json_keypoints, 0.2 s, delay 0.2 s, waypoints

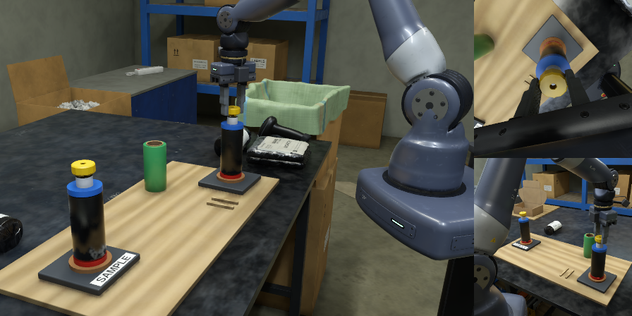R 361 -387 218, -1 1 -100, -94 -34 0, 38. Base. Camera 715 761 509, -29 -90 -33, -95 30 3
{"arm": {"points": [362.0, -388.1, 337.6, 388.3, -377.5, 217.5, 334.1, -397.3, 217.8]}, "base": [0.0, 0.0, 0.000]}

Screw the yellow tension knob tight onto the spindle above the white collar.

{"arm": {"points": [361.4, -388.0, 337.8, 370.8, -390.2, 217.8, 351.9, -383.7, 217.9]}, "base": [0.7, 0.3, 0.000]}
